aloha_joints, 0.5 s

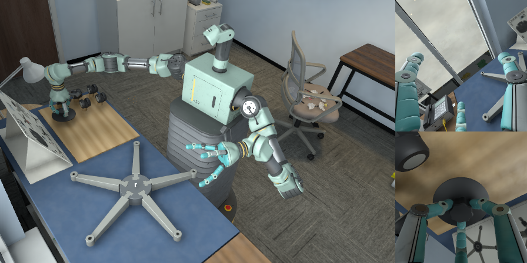R joints 58 68 -49 62 113 -115 11, 458 -625 65, 0 0 -100, 96 29 0, 35, tips 0 -25 146, 22 14 146, -22 13 146. L joints 25 54 7 144 -144 71 -85, 477 247 367, 88 -47 -8, -47 -88 -4, 142, tips 0 82 147, 71 -41 147, -71 -41 147. Torso joints 338. Base. Camera 1128 633 1172, -64 -40 -66, -62 78 12
[0.428, 0.936, 0.125, 2.517, -2.505, 1.232, -1.478, 1.00, 0.000, 0.082, 0.147, 0.071, -0.041, 0.147, -0.071, -0.041, 0.147, 1.011, 1.178, -0.856, 1.079, 1.967, -2.005, 0.189, 0.25, 0.000, -0.025, 0.146, 0.022, 0.014, 0.146, -0.022, 0.013, 0.146, 0.338, 0.000, 0.000, 0.000]

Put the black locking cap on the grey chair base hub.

[0.428, 0.936, 0.125, 2.516, -2.505, 1.232, -1.478, 1.00, 0.000, 0.082, 0.147, 0.071, -0.041, 0.147, -0.071, -0.041, 0.147, 1.146, 1.150, -0.947, 1.526, 2.200, -2.252, 0.375, 0.14, 0.000, 0.000, 0.133, -0.008, -0.005, 0.126, 0.008, -0.007, 0.126, 0.338, 0.000, 0.000, 0.000]
